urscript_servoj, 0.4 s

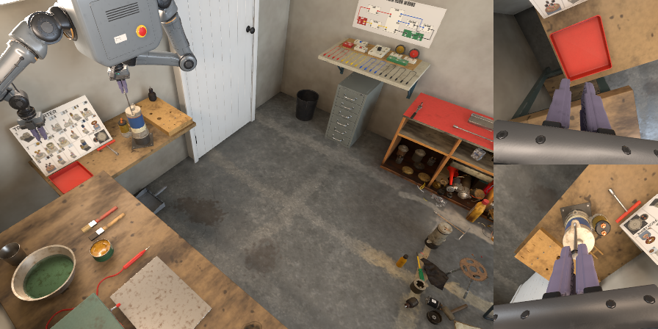R joints -6 21 -63 133 11 -112 89, 177 -34 403, 1 -1 -100, 56 83 0, 9. L joints -20 64 -10 116 -72 -36 -102, 249 400 317, 0 0 -100, -49 -87 0, 18. Torso joints 770. Base. Camera -1204 598 1266, 45 -53 -72, -76 -65 1
servoj([-0.0977, 0.3703, -1.0974, 2.3231, 0.1845, -1.9589, 1.5535]) # right
rq_move(231) # right
servoj([-0.3574, 1.1230, -0.1704, 2.0291, -1.2537, -0.6215, -1.7740]) # left
rq_move(207) # left
set_torso([0.770])
set_base([0.000, 0.000, 0.0000])

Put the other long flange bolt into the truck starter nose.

servoj([-0.1033, 0.3748, -1.0967, 2.3083, 0.1863, -1.9380, 1.5507]) # right
rq_move(255) # right
